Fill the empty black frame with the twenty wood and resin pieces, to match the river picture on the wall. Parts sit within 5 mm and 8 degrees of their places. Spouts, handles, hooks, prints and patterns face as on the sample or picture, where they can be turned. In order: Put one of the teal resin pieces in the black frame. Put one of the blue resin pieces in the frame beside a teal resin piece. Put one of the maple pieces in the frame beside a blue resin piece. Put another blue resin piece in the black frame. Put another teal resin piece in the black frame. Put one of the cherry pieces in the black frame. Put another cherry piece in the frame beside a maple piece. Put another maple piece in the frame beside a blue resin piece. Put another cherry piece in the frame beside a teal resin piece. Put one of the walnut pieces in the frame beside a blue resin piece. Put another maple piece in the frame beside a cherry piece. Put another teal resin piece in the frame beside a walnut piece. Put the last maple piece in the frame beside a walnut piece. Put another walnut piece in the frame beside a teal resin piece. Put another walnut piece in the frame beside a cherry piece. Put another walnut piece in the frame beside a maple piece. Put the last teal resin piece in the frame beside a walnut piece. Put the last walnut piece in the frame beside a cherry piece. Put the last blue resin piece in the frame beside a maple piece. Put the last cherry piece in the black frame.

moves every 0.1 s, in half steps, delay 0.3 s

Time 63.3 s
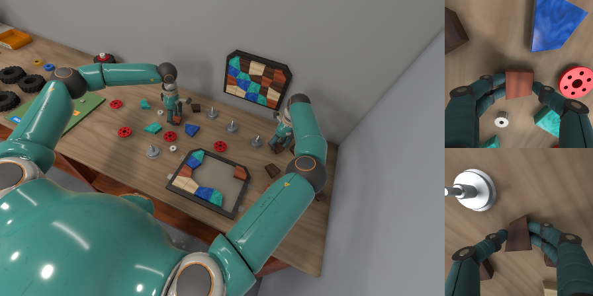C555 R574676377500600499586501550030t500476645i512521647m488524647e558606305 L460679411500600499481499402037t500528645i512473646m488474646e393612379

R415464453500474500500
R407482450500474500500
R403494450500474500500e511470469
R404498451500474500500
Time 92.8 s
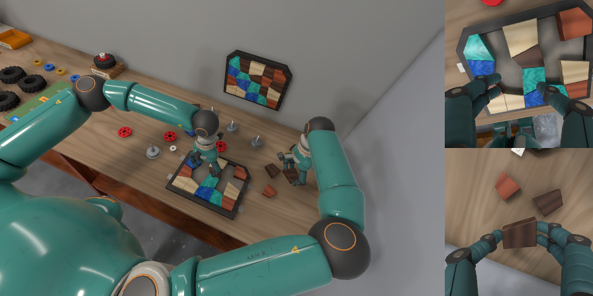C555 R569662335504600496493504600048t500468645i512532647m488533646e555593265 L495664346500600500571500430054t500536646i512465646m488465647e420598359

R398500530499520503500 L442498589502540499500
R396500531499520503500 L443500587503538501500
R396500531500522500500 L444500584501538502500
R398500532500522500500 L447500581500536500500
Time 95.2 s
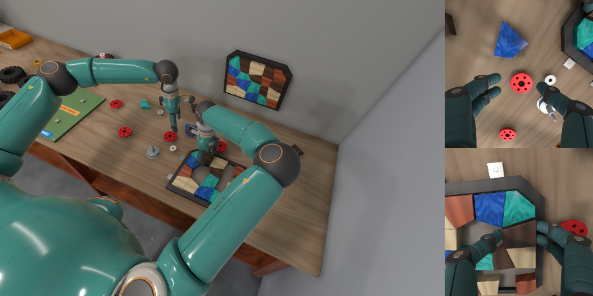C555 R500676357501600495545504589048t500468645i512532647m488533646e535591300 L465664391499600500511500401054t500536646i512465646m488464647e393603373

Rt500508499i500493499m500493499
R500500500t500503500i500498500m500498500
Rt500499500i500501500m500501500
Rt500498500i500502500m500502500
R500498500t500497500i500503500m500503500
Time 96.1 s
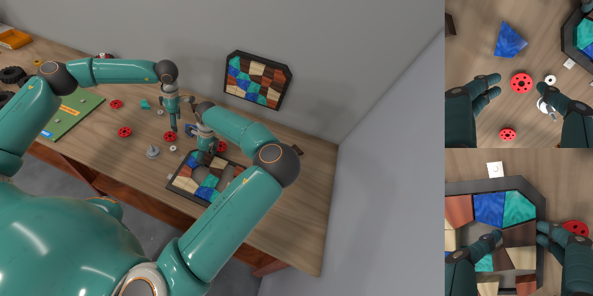C555 R500676357501600495545504589053t500465646i512535647m488535647e535590300 L465664391499600500511500401054t500536646i512465646m488464647e393603373

R534460503502436499500t500503500m500498500
R550472505502424499500t500507499i500495499m500495499
R561488505503420501500t500502500i500498500m500499500
R563494506503420501500t500499500i500499500m500499500
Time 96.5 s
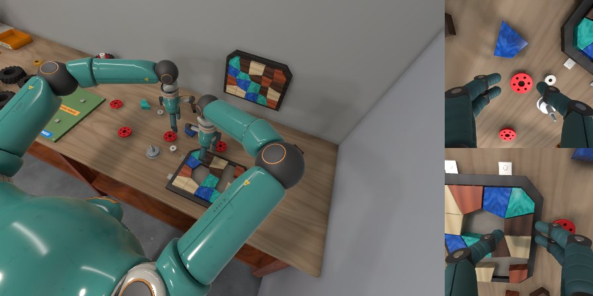C555 R502667357502600497522503597047t500468645i512532646m488532646e536587296 L465664391500600500510500401054t500536646i512465646m488464647e393602373

R562498504501420502500i500502501e523514477
R561500505501420502500i500501500e518512481
R561500505500422500500i500501500
R559500506502426499500
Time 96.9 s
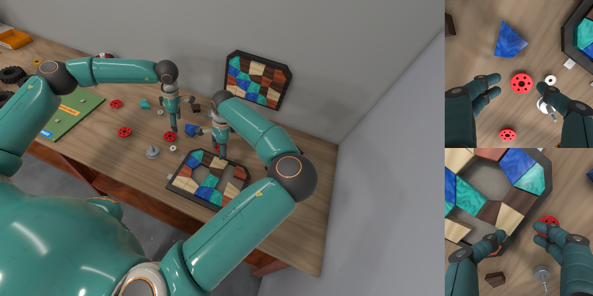C555 R515664358502600499464501593043t500470645i512530646m488530646e542590291 L465664391499600500511500401054t500536646i512465646m488464647e393602373

R550502505501438502500
R538500503500450500500
R527498502500464500500
R518500501500476500500
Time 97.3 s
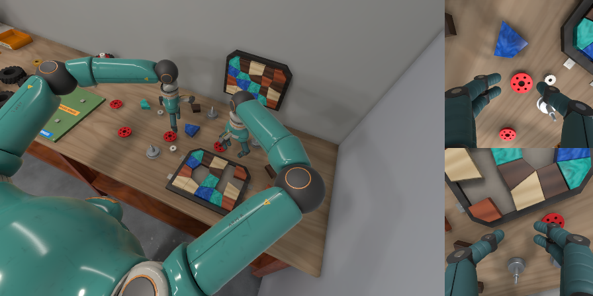C555 R528664359501600500420500560045t500469645i512531647m488531646e546594288 L465664391499600500511500401054t500536646i512465646m488464647e393602373

R509502501500488500500
R503500501
hold
hold
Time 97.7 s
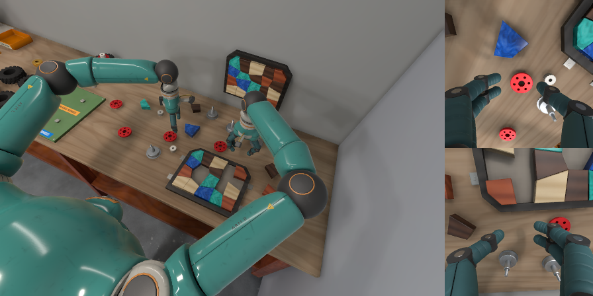C555 R533664360500600500408500539045t500469645i512531647m488531646e547596287 L465664391499600500511500401054t500536646i512465646m488464647e393602373

hold
R498500501
hold
R498500501
hold
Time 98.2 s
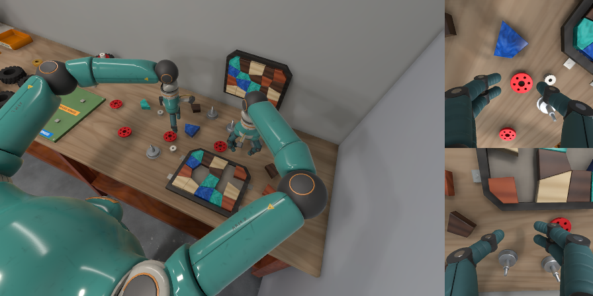C555 R533664360500600500408500538045t500469645i512531647m488531646e547596287 L465664391499600500511500401054t500536646i512465646m488464647e393602373

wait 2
B504498500
B514493500
R503502501 B527486500
B539480499
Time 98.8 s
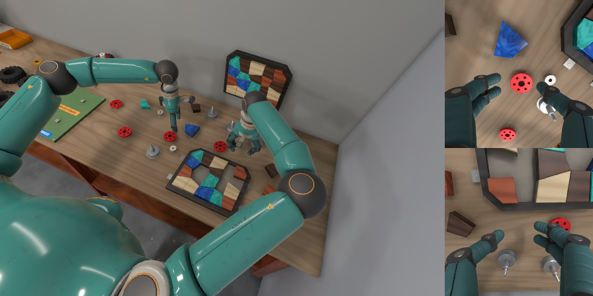C555 R533664360500600500408500538045t500469645i512531647m488531646e547596288 L465664391500600500511500401054t500536646i512465646m488464647e393602373

B547477499
B549476499
B546477500
B537481500
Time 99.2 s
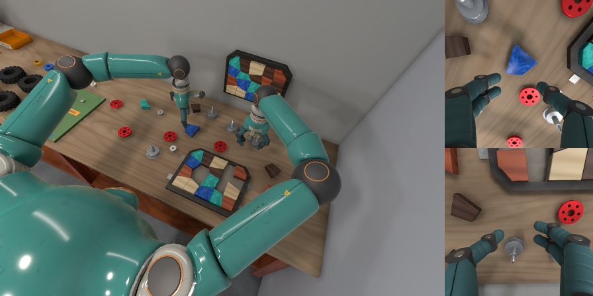C555 R547664371500600500408500539045t500469645i512531647m488531646e560596298 L479664402500600500510500401054t500536646i512465646m488464647e407602384

B525487500
B511495500
hold
hold
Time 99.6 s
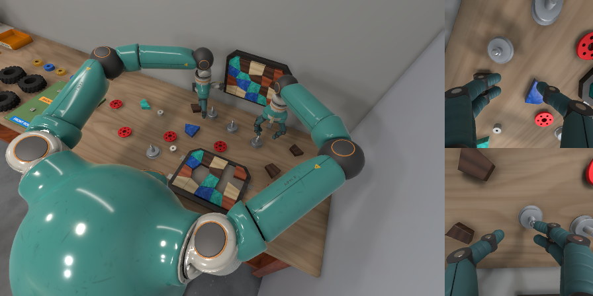C555 R562665383500600499408500539045t500469645i512531647m488531646e575596310 L494664414499600500510500401054t500536646i512465646m488464647e422602395

hold
hold
hold
hold
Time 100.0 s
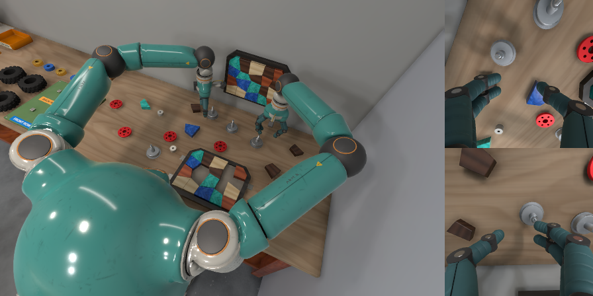C555 R561664382500600500408500539045t500469645i512531647m488531646e575596310 L493664413500600500510500401054t500536646i512465646m488464647e422602396

hold
R512498497500490500500 L493500509
R527500493500478500500 L486500523
R547500487500464500500 L476500541
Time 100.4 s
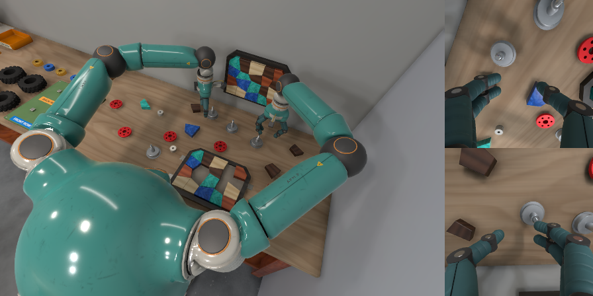C555 R561664382500600500408500539045t500469645i512531647m488531646e575596310 L493664414499600500510500401054t500536646i512465646m488464647e422602396

R563500484502452499500 L468500553
R577500481502442499500 L462502559
R584500478499434498500e513504475 L462506559
R584502478499434498500 L469518545
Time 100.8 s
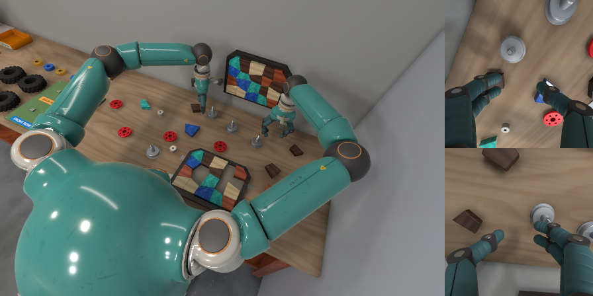C555 R571664380500600500401500514045t500469645i512531647m488531646e578597306 L489664422499600500510500401054t500536646i512465646m488464647e419603397

R575504482502440499500 L480528530
R557516485502448499500 L491526515
R539526490499460498500 L500520504501500497500
R518526497499476498500 L502512499
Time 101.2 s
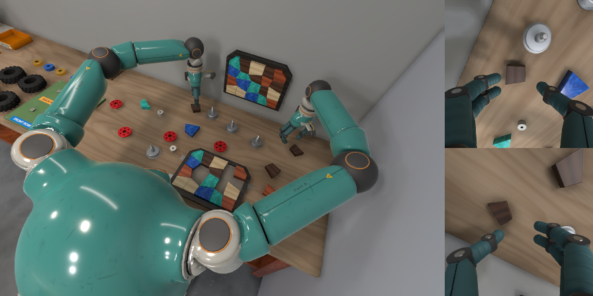C555 R588664375500600500405500468045t500469645i512531647m488531646e581599301 L482667432499600500510500401054t500536646i512465646m488464647e416606398

R504522500 L500504500500500500500
R500512500
R499504498500500500500
hold
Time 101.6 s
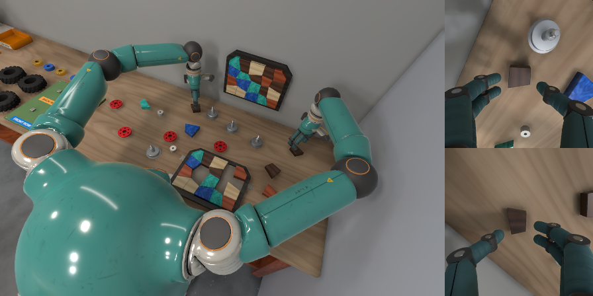C555 R593669374500600500414500449045t500469645i512531647m488531646e582603301 L482670432500600500510500401054t500536646i512465646m488464647e416607398

R500500500
R500502500 L500502500
R503512501 L496512500
R504524500503500501500t500502500i500497500m500497500 L492524497t500499500m500501500
R504532498t500503500m500498500 L493532499t500496500i500503500m500503500
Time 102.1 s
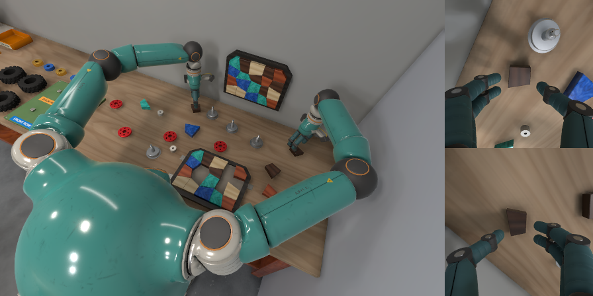C555 R593670374500600500414500449045t500469645i512531647m488531646e582603301 L482670432500600500510500401054t500536646i512465646m488464647e416607398

R502532499t500502500m500498500 L496534500t500498500i500502500
R500528500t500503500i500497500m500498500 L500528500t500496499i500503500m500504499
R500520500t500503500i500497500m500497500 L500522500t500497500i500503500m500504500
R500512500t500504500i500495500m500496500 L500512500t500495500i500505500m500505500
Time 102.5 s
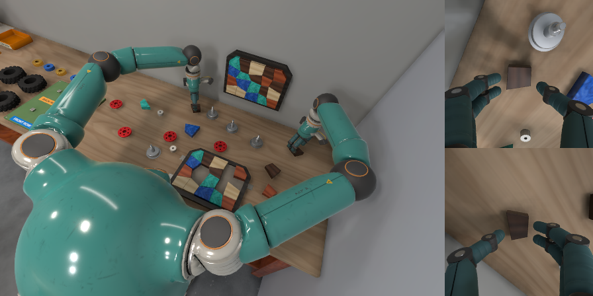C555 R594675373500600501414500449041t500471645i512529647m488529646e582606301 L480676432500600500510500401051t500534646i512466646m488466647e414610398

Rt500504500i500495500m500496500 L500506500t500496500i500505500m500505500
Rt500504500i500495500m500496500 Lt500495500i500505500m500505500
R499500503t500499500i500499500m500496500 L503500501t500501500i500505500m500501500
Rt500499500m500496500 Li500505500
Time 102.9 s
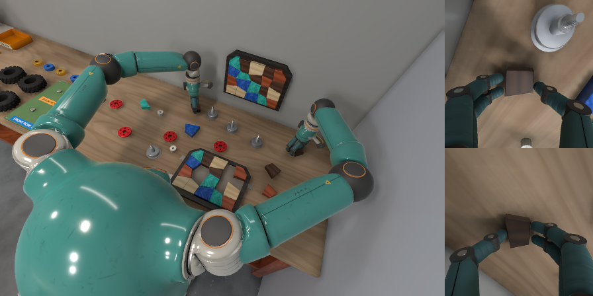C555 R594679374500600501414500449034t500474645i512525647m488526646e583607301 L480680432500600500510500401043t500530645i512470647m488470647e415612399

Rt500501499i500498499m500501500 Lt500496499i500502499m500503499
Rt500507499i500495499m500499500 Lt500490498i500504499m500506499
Rt500511497i500493498m500496499 Lt500486497i500506498m500509498
Rt500512497i500491498m500492498
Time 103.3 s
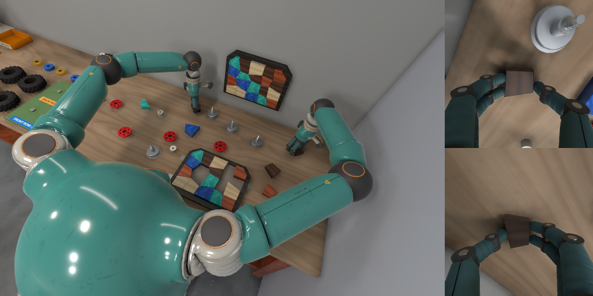C555 R594679374500600501414500449033t500473646i512524647m488522646e582607301 L481680432500600500510500401041t500531646i512474647m488471647e415612398

Li500508498m500510498
Ri500490498 L499500498
Ri500490497
hold
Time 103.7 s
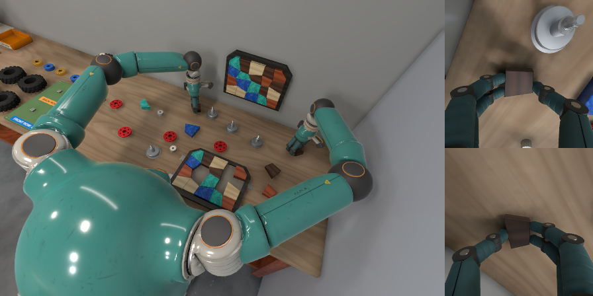C555 R594679374500600501414500449030t500476645i512523647m488523646e582607301 L481680432500600500510500401038t500528645i512473646m488472647e415612398

hold
L500488500
L500472500500496500500
L504452494498480501500
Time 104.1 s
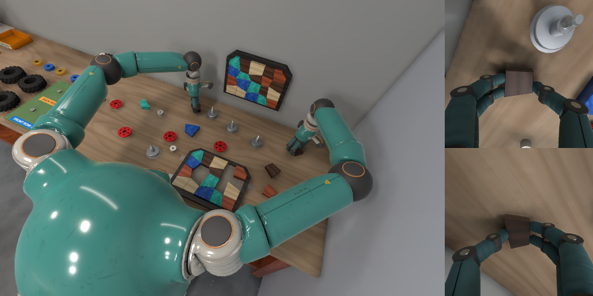C555 R594679374500600501414500449029t500476645i512523647m488522646e582607301 L481680432500600500510500401038t500528645i512473646m488472647e415612399

L506438484498462501500
L519434462500446500500
L531444435500434500500
L541464418498428501500e515462489
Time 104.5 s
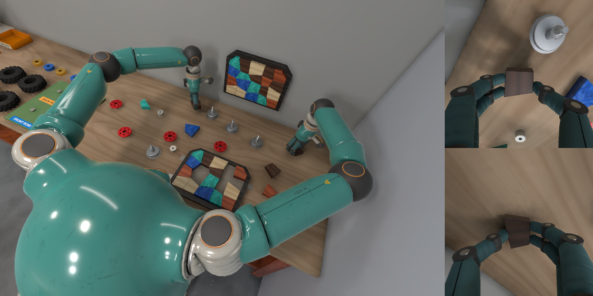C555 R594679374500600501414500449029t500476645i512523647m488522646e582607301 L482670430500600500525500403038t500528645i512473646m488472647e415607398

L545482410498428501500
L546492407498428501500
L546498407497426499500
L547500406497426499500
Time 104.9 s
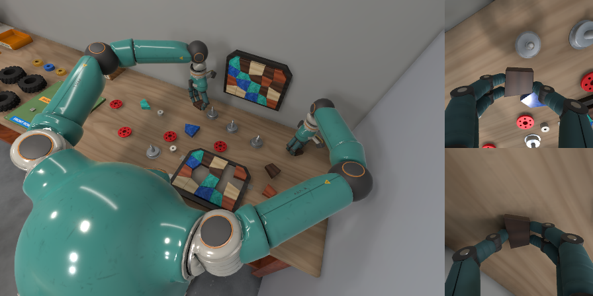C555 R594679374500600501414500449029t500476645i512523647m488522646e582607301 L490661414500600500569500428038t500528645i512473646m488472647e418599396

L547500406498426501500
L546500407498426501500
L546500407500426500500
L546502407500426500500
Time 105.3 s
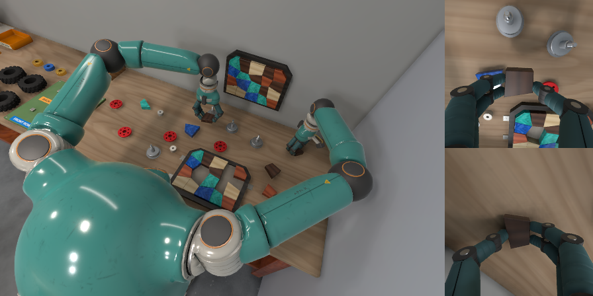C555 R594679374500600501414500449029t500476645i512523647m488522646e582607301 L500661394500600500597500474038t500528645i512473646m488472647e426596393

L546500407497426499500e555474466
L546500407497426499500e557474461
L546502409498428501500
L545506412498430501500
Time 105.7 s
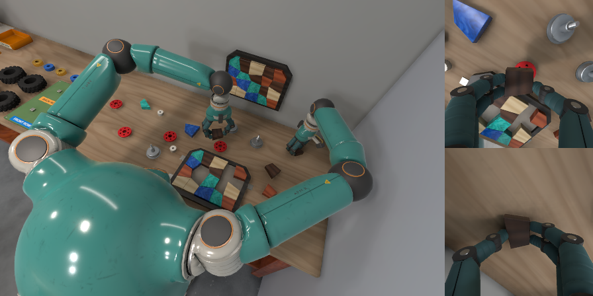C555 R594679374500600501414500449029t500476645i512523647m488522646e582607301 L510661373500600500596500529038t500528645i512473646m488472647e438591387

L540514420500432500500
L529530440500442500500
L519540462499454498500
L509536481499470498500
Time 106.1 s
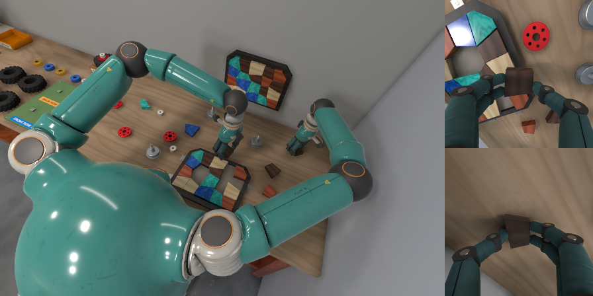C555 R594679374500600501414500449029t500476645i512523647m488522646e582607301 L520663354500600500568500573038t500528645i512473646m488472647e451588377

R500500500 L504526494500484500500
L500514500
hold
L500500500499500498500
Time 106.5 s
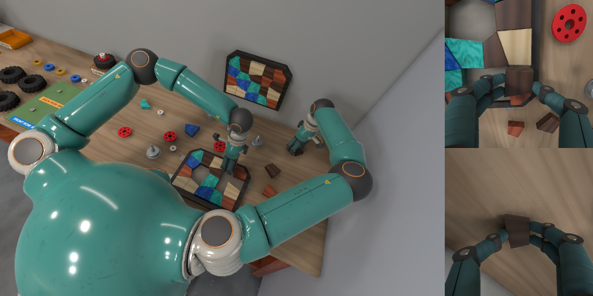C555 R594679374500600501414500449029t500476645i512523647m488522646e582607301 L522670349500600501548499588038t500528645i512473646m488472647e455590373

hold
hold
L502508504
L502516504
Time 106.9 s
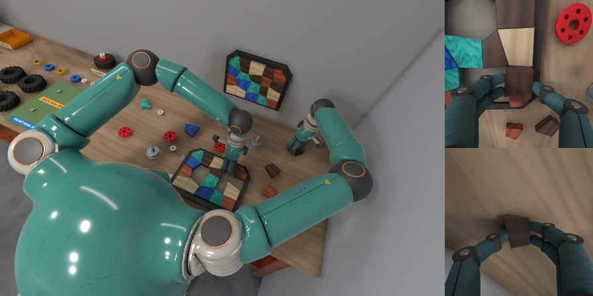C555 R594679374500600501414500449029t500476645i512523647m488522646e582607301 L522671349501600500548499588038t500528645i512473646m488472647e455591374

L501520502
L500520500
L500518500
L500514500
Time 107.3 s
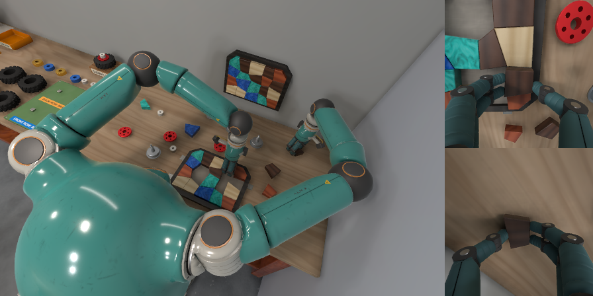C555 R594679374500600501414500449029t500476645i512523647m488522646e582607301 L522674349501600500548499588038t500528645i512473646m488472647e456592374

L500508500
hold
hold
Lt500492498i500506499m500507499
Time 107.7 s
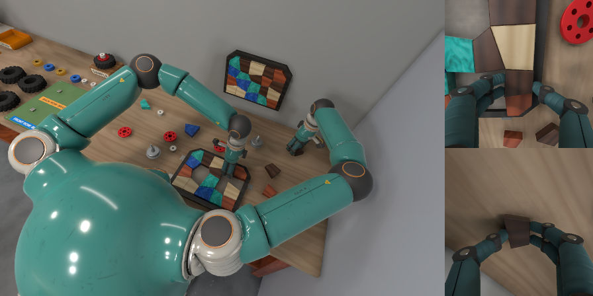C555 R594679374500600501414500449029t500476645i512523647m488522646e582607301 L522677349501600500548499588038t500528645i512473646m488472647e456594374

Lt500497500i500502500m500502500
Lt500501500i500499500m500499500
Lt500502500i500498500m500498500
Lt500503500i500497500m500497500
Li500497500m500497500
Lt500502500
Lm500499500
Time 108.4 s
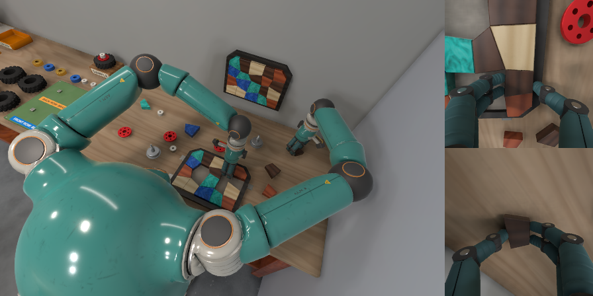C555 R594679374500600501414500449029t500476645i512523647m488522646e582607301 L522677349501600500548499588042t500530646i512471647m488470647e456594374

Li500499500
Lt500501500
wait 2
R500488500 L500490500
R500474500500504500500e497482499 L498476501500502500500t500499500i500501500m500501500
R496456500500522500500 L498460505500512500500t500496499i500503499m500504499
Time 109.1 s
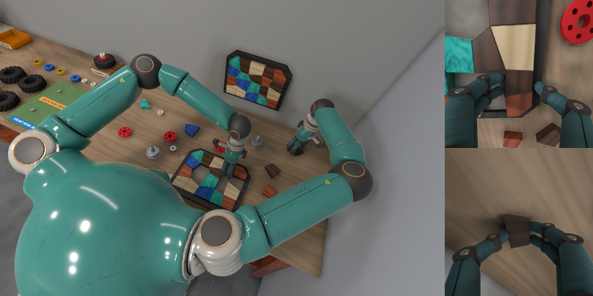C555 R594679374500600501414500449029t500476645i512523647m488522646e582607301 L522677349501600500548499588047t500533646i512469647m488468647e456594374

R488446498498544501500 L492450512501522502500t500498500i500502500m500503500
R472446501498562501500 L474454537501534502500t500495499i500503499m500504499
R458450503500572500500 L460464560500544500500t500499500i500501500m500501500
R444462502500572500500e494468496 L454480571500546500500t500501500
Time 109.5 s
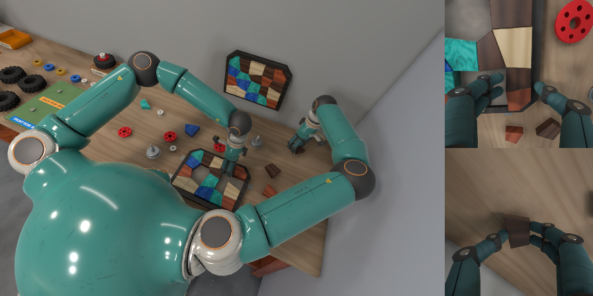C555 R593672374500600501408500460029t500476645i512523647m488522646e582603300 L522670350501600500553499585044t500531645i512470646m488470647e454590375

R440474501499568503500 L457492568500544500500t500502500
R446486501499560503500 L464500559501538502500t500501500i500499500
R457494501498548501500 L470500547501530502500
R470498502500534500500 L479500533500522500500
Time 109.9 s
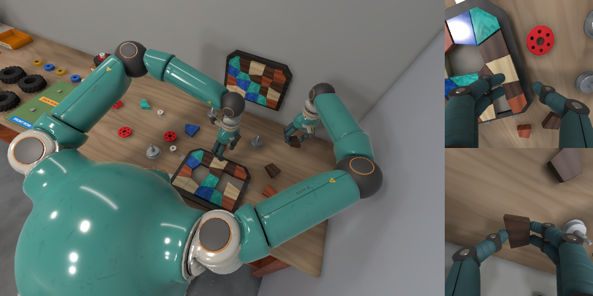C555 R583663374501600501401501510029t500476645i512523647m488522646e581597300 L514664363500600500577500564041t500530645i512471646m488471646e442590383

R480500500500522500500 L487500521500514500500
R491500499501512502500 L493500509
L499500503
hold
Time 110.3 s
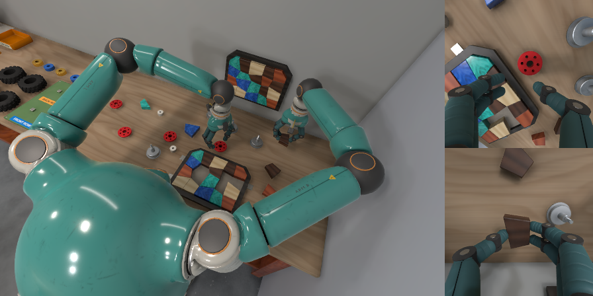C555 R575662375501600501409500541029t500476645i512523647m488522646e580595300 L508664372500600500588500547042t500530645i512471646m488471646e436591387

hold
B499501500
B492504500
B479511500
